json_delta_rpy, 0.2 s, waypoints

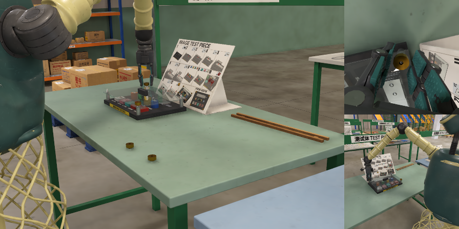R 826 -101 79, 0 -1 -100, 47 -88 1, 33. Base. Camera -847 -1113 466, 85 45 -27, 46 -89 -3

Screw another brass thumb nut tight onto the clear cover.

{"arm": {"position": {"x": 0.2, "y": -0.3, "z": -0.3}, "rotation": {"roll": 0.0, "pitch": 0.0, "yaw": 29.5}}, "base": {"forward": 0.1, "left": 0.0, "turn_left": 0.0}}
